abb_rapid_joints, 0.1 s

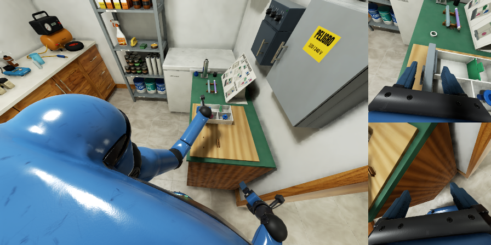R joints 4 -31 132 16 -67 -173, 375 -181 35, 58 21 -79, -12 -93 -34, 94. L joints 0 21 85 -26 -61 -148, 709 301 96, 67 38 -64, 49 -87 0, 58. Torso joints 672. Base. Camera 92 43 771, 50 35 -79, 57 -82 0
T_ROB_R: MoveAbsJ [4.4,-30.6,131.9,16.1,-66.5,-172.6], vmax, fine, tool0;
T_ROB_R: g_MoveTo 94.0;
T_ROB_L: MoveAbsJ [0.1,20.8,84.5,-25.6,-61.5,-147.5], vmax, fine, tool0;
T_ROB_L: g_MoveTo 58.2;
Set_torso [672.4];
Set_base [0.0,0.0,0.0];

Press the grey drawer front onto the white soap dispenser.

T_ROB_R: MoveAbsJ [4.4,-30.7,131.9,16.1,-66.5,-172.6], vmax, fine, tool0;
T_ROB_L: MoveAbsJ [-0.8,20.0,91.8,-24.9,-67.6,-149.8], vmax, fine, tool0;
